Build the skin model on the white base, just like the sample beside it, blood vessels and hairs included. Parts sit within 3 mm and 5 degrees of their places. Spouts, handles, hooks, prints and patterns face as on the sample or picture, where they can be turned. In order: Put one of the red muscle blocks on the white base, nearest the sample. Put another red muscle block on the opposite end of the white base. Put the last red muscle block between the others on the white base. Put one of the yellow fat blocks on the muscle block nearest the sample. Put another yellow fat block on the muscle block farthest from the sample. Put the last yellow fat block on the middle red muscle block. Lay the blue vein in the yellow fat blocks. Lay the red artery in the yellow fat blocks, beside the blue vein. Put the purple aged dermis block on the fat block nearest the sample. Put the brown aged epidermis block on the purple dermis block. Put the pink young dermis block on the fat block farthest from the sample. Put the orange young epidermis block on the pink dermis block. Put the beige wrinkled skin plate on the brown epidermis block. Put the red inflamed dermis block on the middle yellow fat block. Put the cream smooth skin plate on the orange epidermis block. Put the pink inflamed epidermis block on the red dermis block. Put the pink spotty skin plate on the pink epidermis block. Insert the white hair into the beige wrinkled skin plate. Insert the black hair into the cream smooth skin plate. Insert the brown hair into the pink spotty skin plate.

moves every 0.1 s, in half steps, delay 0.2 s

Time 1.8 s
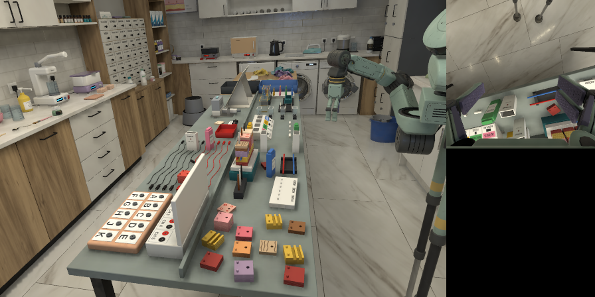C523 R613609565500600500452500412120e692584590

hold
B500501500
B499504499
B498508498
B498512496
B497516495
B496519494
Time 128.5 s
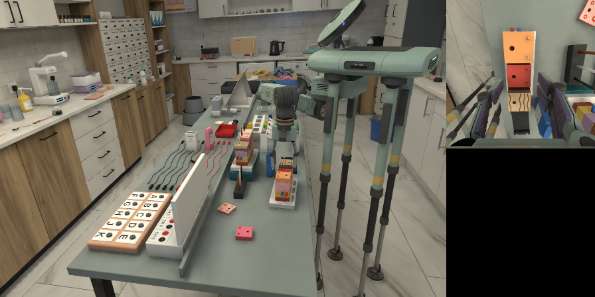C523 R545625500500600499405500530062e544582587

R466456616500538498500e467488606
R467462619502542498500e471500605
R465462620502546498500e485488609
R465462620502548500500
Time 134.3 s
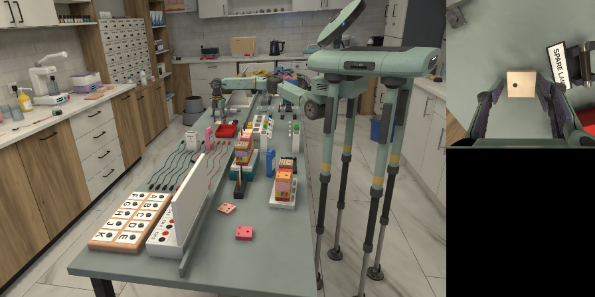C523 R482657721500600500585500447062e571599706

R500498500500500500460
R500498500500500500460
R500500500500500500490
R500500500500500500490
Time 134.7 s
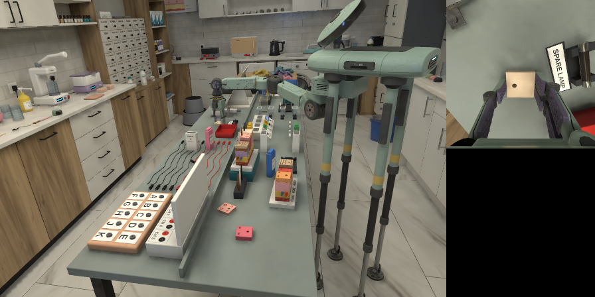C523 R482657721500600500585500447050e571599706

R500500500500500500490
R503484494500496500500
R508456487500488500500
R513428476500474500500
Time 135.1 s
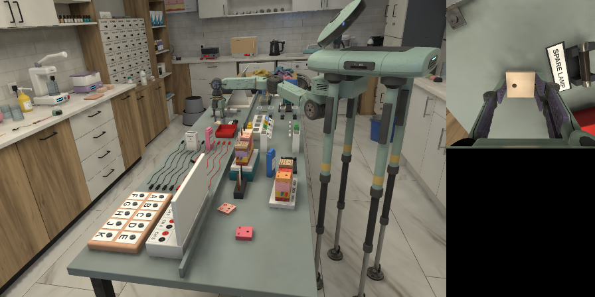C523 R482656721500600500585500447049e571599706

R521412465500456500500
R524412459500444498500
R524416461500440498500
R521424463498440500500
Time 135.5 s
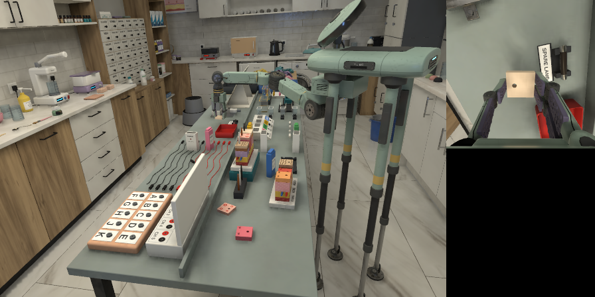C523 R485643716499600500593501464049e574592706

R519428464498440500500
R521428465498438498500
R521426465500440498500
R522424461500440500500
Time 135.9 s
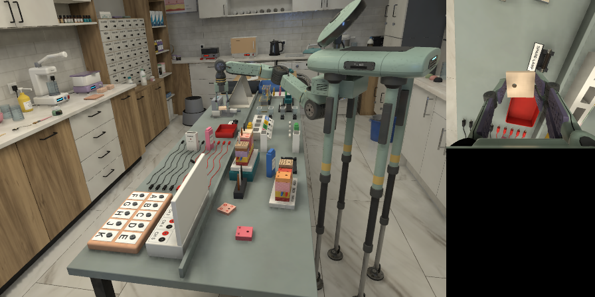C523 R490626708499600500600501509049e578585705

R524422459498440500500
R522426461498446500500
R519438466500460498500
R513458476500474498500
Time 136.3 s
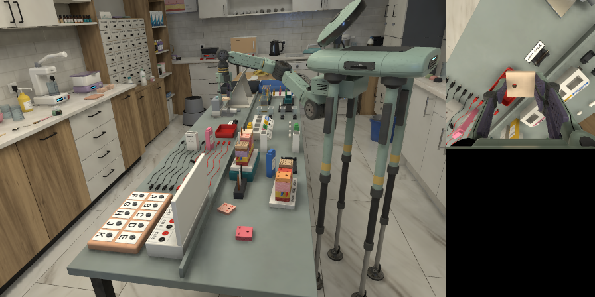C523 R495609700500600500585500552049e580578703

R506482489
hold
R500500500500500500500
hold
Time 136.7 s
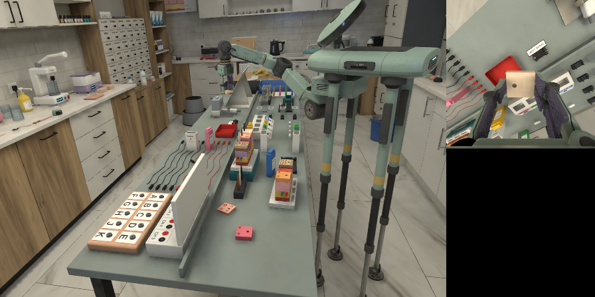C523 R498600695500600500573500569049e580574701

B499501502
B495504510
B488509521
B482515533
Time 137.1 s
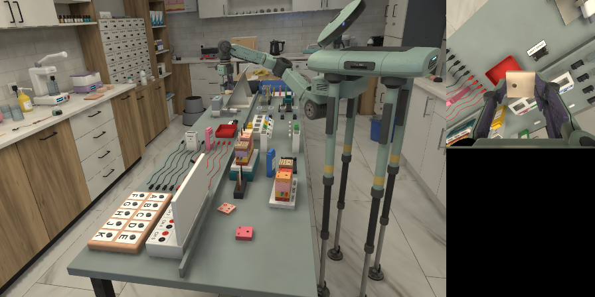C523 R498600694500600500572500569049e580574700

B476519543
B471523552
R500500500 B466526559
B462529566
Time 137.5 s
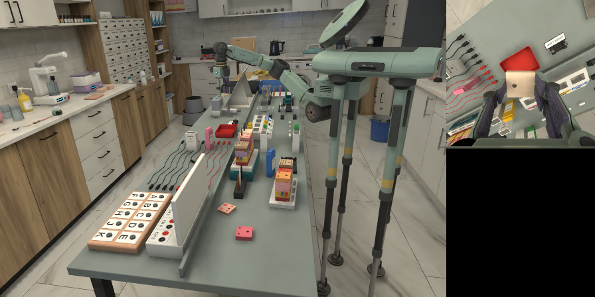C523 R492600676500600500567500574049e573574684

B459531571
B458532574
B457532575
B457531575
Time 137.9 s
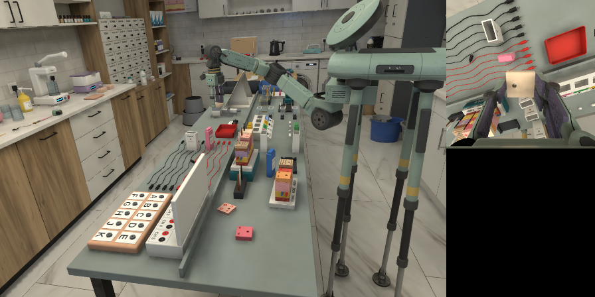C523 R483600617500600500550500587049e561574646

B457531575
B460530570
B463529566
B467525559
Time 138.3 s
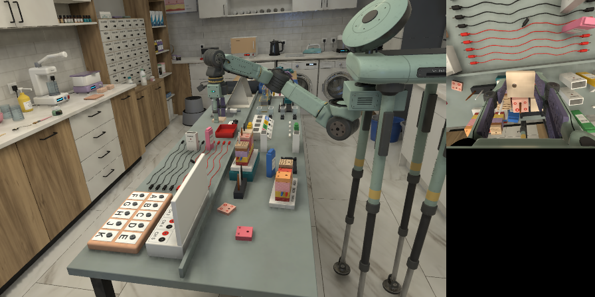C523 R488600554500600501529499596049e557574600

B471522552
B476519543
B482515532
B488510521
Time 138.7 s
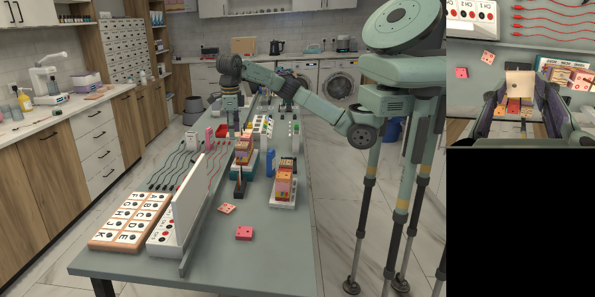C523 R500600510500600501513499599049e562574564

B495504510
hold
hold
hold
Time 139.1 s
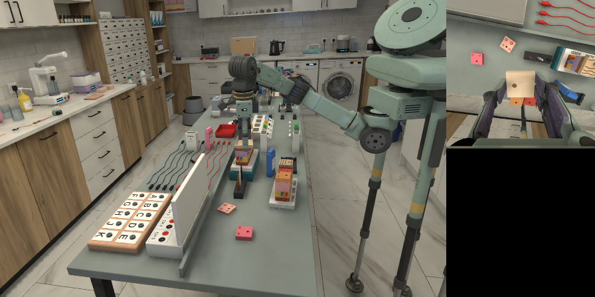C523 R510600488500600501504499600049e565574550

hold
hold
hold
R516508498500486500500
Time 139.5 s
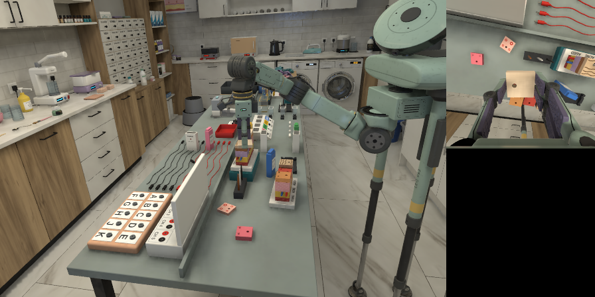C523 R510600488500600500504500600049e565574550

R535516495500470500500
R546524492500456500500
R546526492500448498500
R544528492500442498500
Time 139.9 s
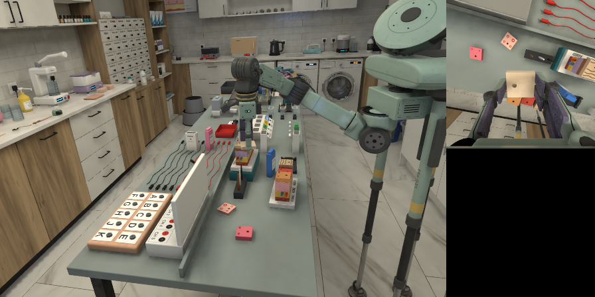C523 R514602488500600500493500600049e566575553

R543528494498440498500
R543528494498440498500
R539530493500442500500
R539532493500442500500e501516518
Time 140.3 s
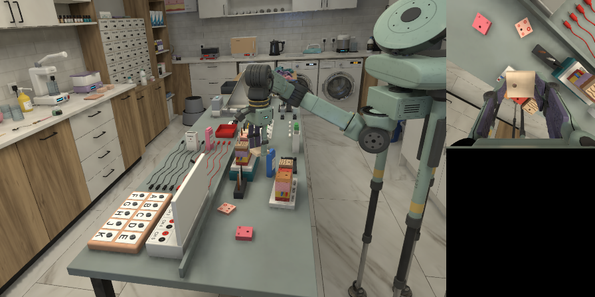C523 R523608486500600500453500588049e565580558

R541534494500444498500e507506519
R546540492500444498500e503516519
R547544492500444498500e498528518
R543542494498454500500e503516519
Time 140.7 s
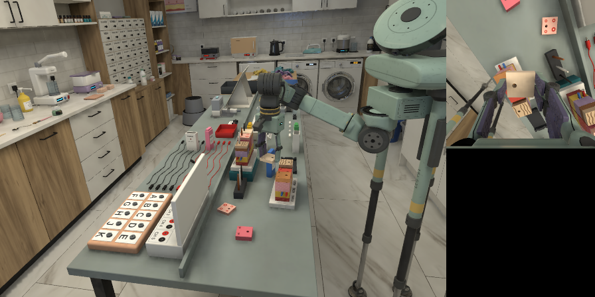C523 R532614485500600500420500560049e566583563

R537536495498466500500e510498516
R521520497500484498500e507494507
R506506499500496498500e502496500
hold
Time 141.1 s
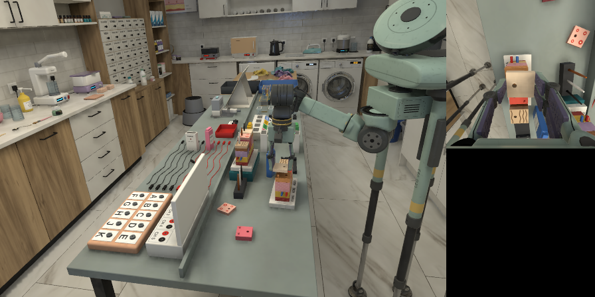C523 R541623483500600500404500530049e567586567

R500500500500500500500
hold
R500508498500500502500
R500514498
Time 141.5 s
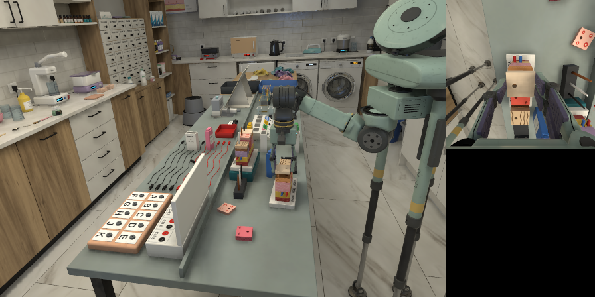C523 R542624483500600500404500527049e567586567

R500516500
R500516500
R500516500
R500518500
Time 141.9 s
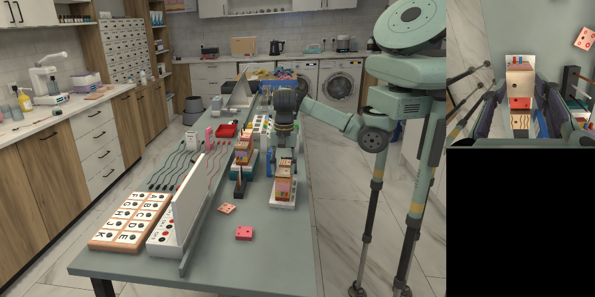C523 R542627483500600500404500528049e567587567

R500514500
hold
R500506500
R500502500
hold
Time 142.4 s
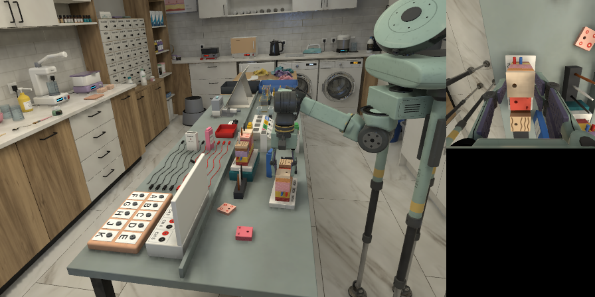C523 R542628483499600500404499528049e567588567

hold
R500502500500500500513
hold
R500500500
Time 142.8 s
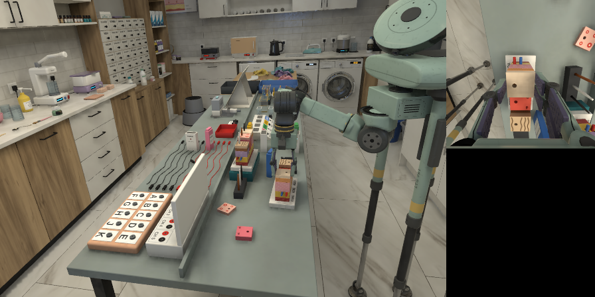C523 R542628483499600500404499528049e567588568

hold
hold
hold
R497484495
R491454491
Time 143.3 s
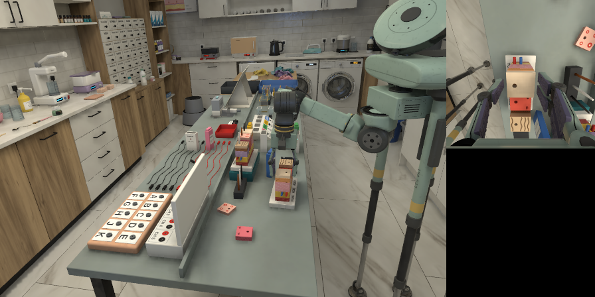C523 R542628483499600500404500528062e567588568

R472454470500498500500
R446488440500496500500
R427528417500494500500
R423550413500494500500
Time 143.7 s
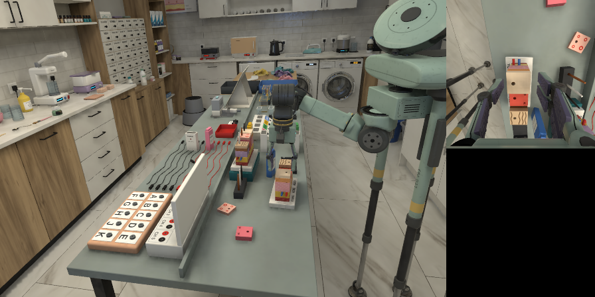C523 R540621480499600500404500527062e566584563

R425558417500494500500
R425562417500494502500
R425562417500494502500
R425562417500494502500
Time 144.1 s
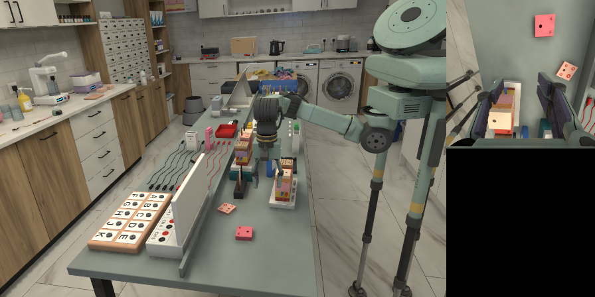C523 R524630462501600500403501523062e557588543

R434556424499494504500
R448548440
R467532463
R482516483
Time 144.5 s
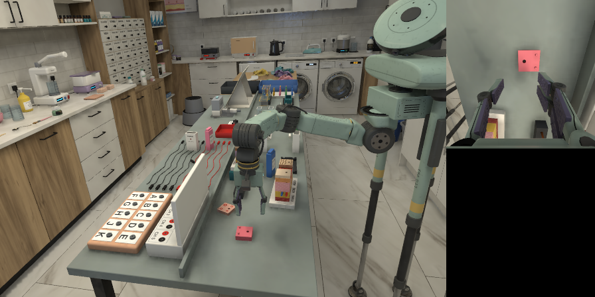C523 R509642445501600501402501519062e552595522

hold
R500500500
hold
R500500500500498500500
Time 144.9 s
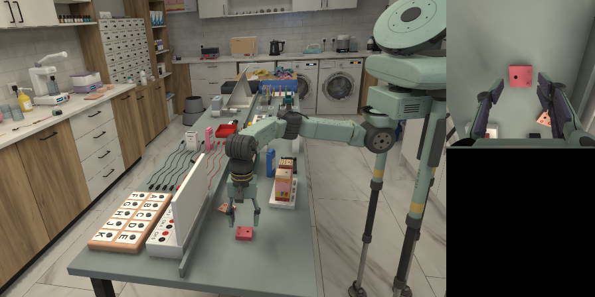C523 R504646440500600501402500518062e552598515

R500504500
R500520500
R500536500498500500500
R498540500
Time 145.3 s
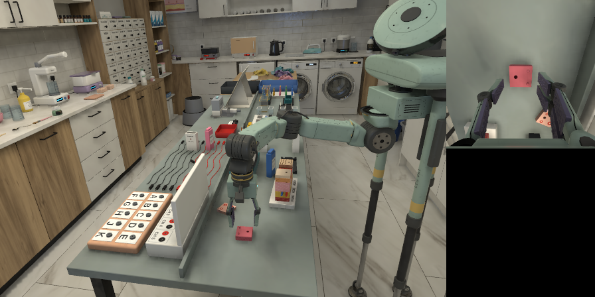C523 R504646440500600500402500517062e552598515

R498530500
R500522500
R500518500
R500510500
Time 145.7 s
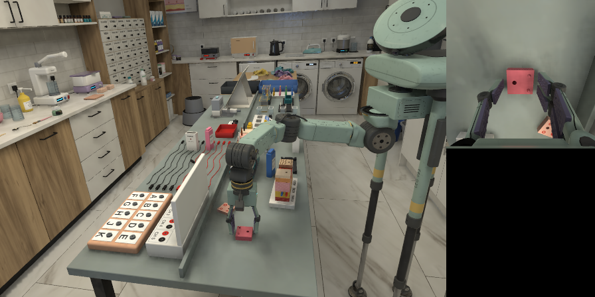C523 R504654440500600500402500517062e551601517

hold
hold
R500500500500500500460
R500500500500500500460
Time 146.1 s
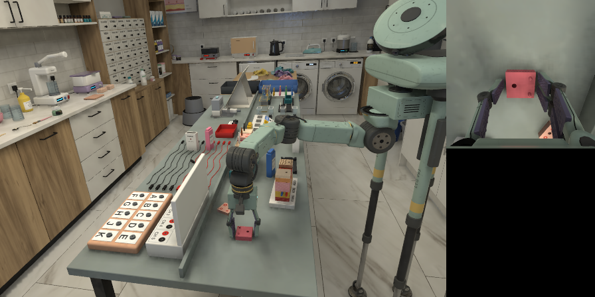C523 R504656440500600500402500517062e551603517

R500500500500500500460
R500500500500500500460
R500500500500500500490
R500500500500500500490
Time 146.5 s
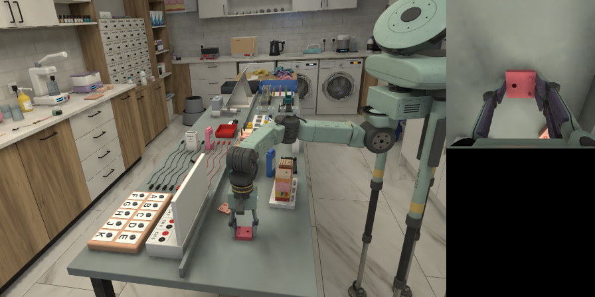C523 R504656440500600500402500517050e551603517

R500500500500500500490
hold
R502496502
R510474514
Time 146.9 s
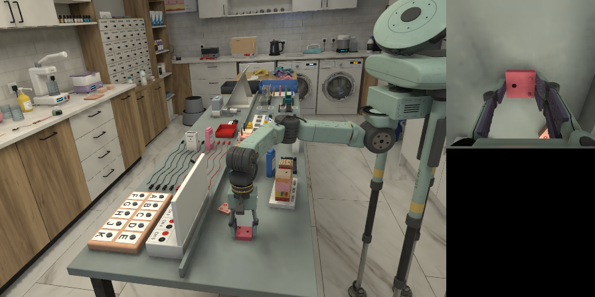C523 R504656440500600500402500517049e551603517

R520448527
R536428547500502500500
R547424565500504498500
R554424574500504498500
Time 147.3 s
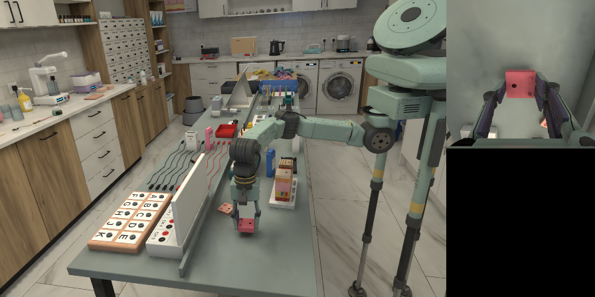C523 R507649444499600499402500517049e551600521

R558426577500504498500
R558426577500504498500
R560426579503504496500
R561434583503506496500e536474578
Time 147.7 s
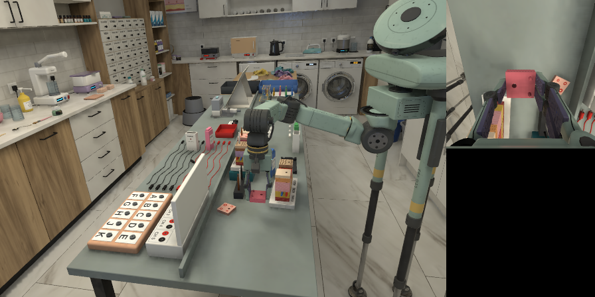C523 R519633460499600499402499521049e555590539

R565446588500506498500
R568462592500506498500
R572478595
R567502588502504498500
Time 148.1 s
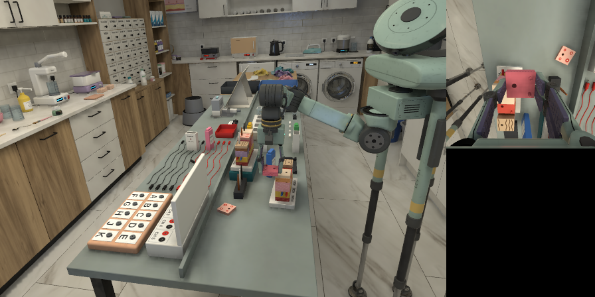C523 R532620478499600499403499524049e563584557

R558524579
R538546550501502496500
R515554520
R501540504
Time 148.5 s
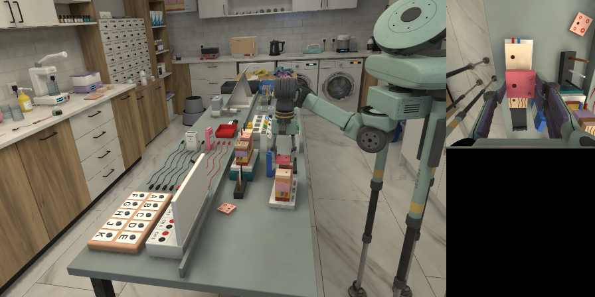C523 R545621496499600500404499527049e574585576

hold
hold
R500500500
hold
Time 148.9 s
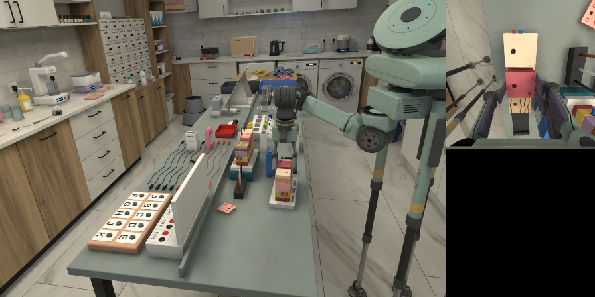C523 R546628497500600500404500527049e575589580

hold
R500500498
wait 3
R502508500
R502516502500500502500
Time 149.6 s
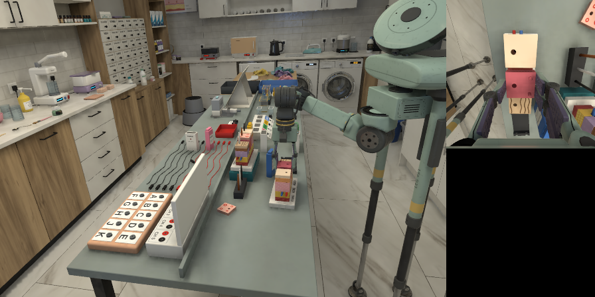C523 R546628497500600500404500527049e575589580

R502518502
R500514500
R500516500
R500518500
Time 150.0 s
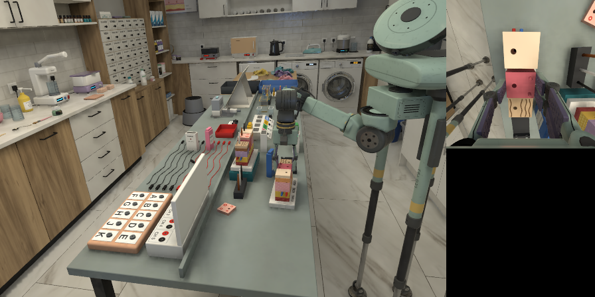C523 R546631497499600499404500527049e575591580

R500514500
hold
R500508500
R500502502
hold
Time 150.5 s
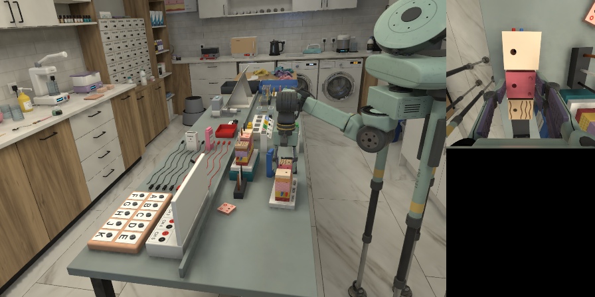C523 R546632497499600500404499527049e575591581

R500502500
hold
hold
R500502500500500500510
R500502500500500500507
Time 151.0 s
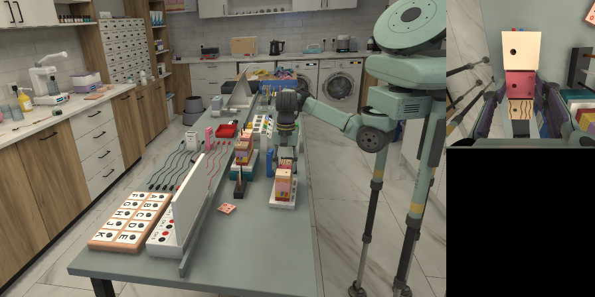C523 R546632497500600500404500527049e575591581

hold
hold
R500484500
R498456500
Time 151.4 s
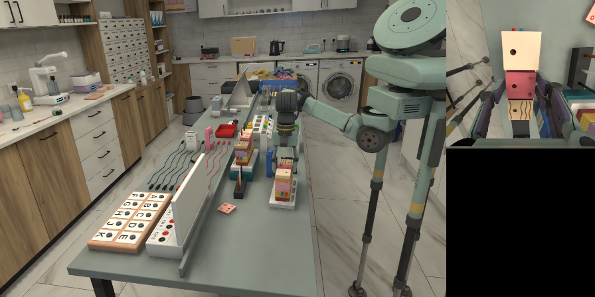C523 R546632497500600500404500527056e575591581

R477442493500504500500
R446450480500508500500
R418470468500514500500
R400496462500518500500
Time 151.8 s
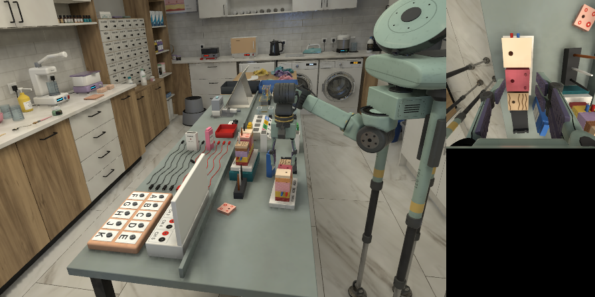C523 R543623496500600499404500529056e575588579

R396522461502520500500
R400544464502522500500
R406558467500522502500
R410566467500520502500
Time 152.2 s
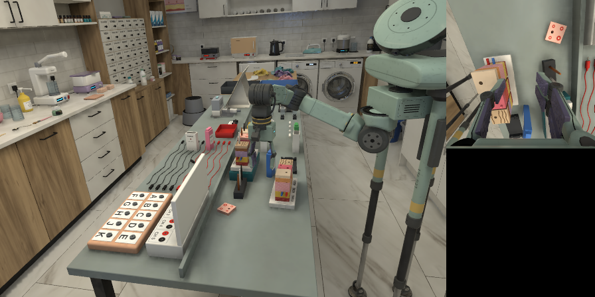C523 R522624488501600500409501542056e566585565

R412568468500520502500
R412570468500518502500
R423564473499514504500
R439552477499510504500
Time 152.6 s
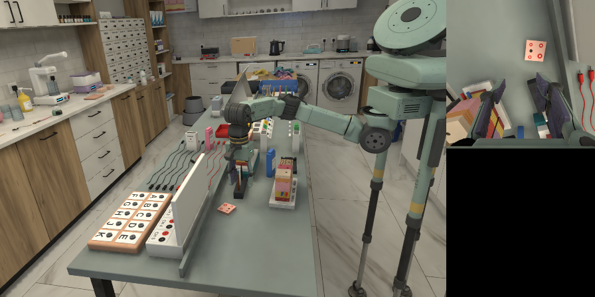C523 R506635482502600500415501553056e558591552

R460532484
R483516494
hold
hold
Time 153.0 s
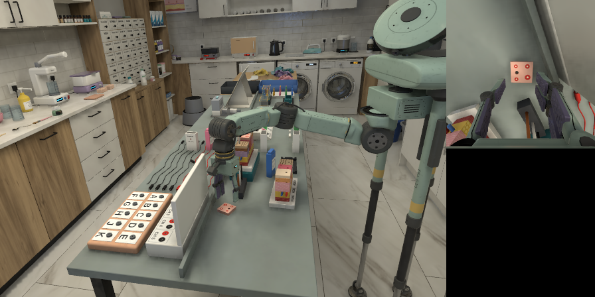C523 R492646477501600500420501560056e554597541

hold
R498520498
R498540500
R498544500500502500500
